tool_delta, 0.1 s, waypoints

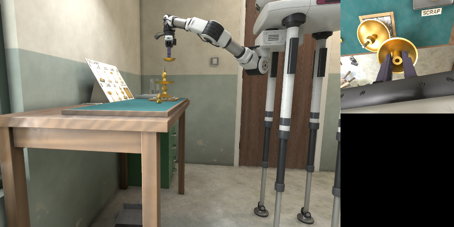R -7 -198 1308, -1 100 0, 4 0 100, 21. Base. Camera 894, 0 12 99, 100 0 0

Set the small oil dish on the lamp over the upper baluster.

R519435497500502500491 B500500500
